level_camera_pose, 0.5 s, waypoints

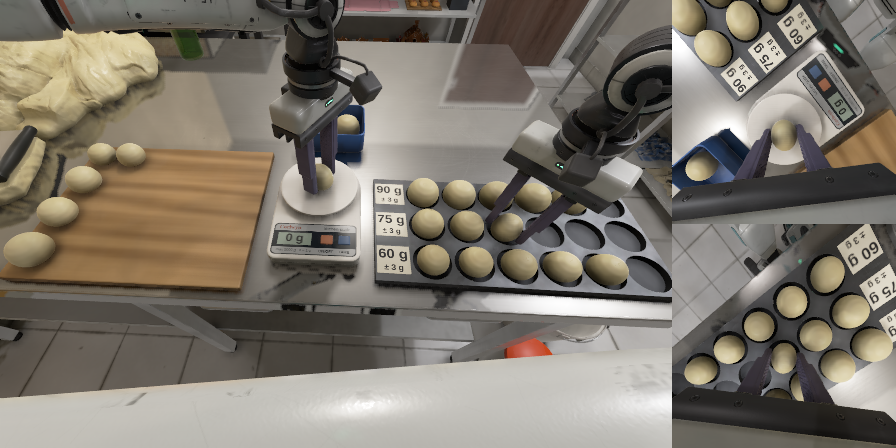R 297 390 261, 0 100 0, -66 0 75, 45. L -29 359 345, 0 100 0, -55 0 -84, 45. Base. Head -4 56. Camera 419, 0 83 56, 100 0 0
R574598315500600500434500575045 L493590336500600500445500416045 B500500500 E500500

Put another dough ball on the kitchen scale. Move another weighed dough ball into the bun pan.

R574598315500600500434500575060 L493590336500600500445500416061
